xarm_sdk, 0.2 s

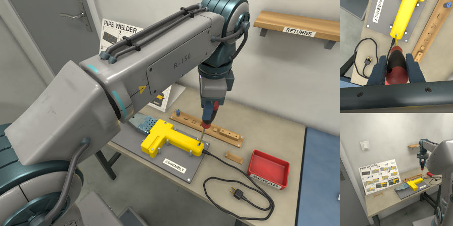R 488 -39 220, 1 0 -100, 79 62 1, 32. Camera 192 -193 567, 49 46 -74, 67 -74 -3
arm.set_servo_cartesian([488.3, -39.1, 220.3, 179.5, 0.1, 128.2])
arm.set_gripper_position(249)

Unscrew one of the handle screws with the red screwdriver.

arm.set_servo_cartesian([490.7, -37.4, 211.3, 179.7, -0.3, 159.7])
arm.set_gripper_position(177)
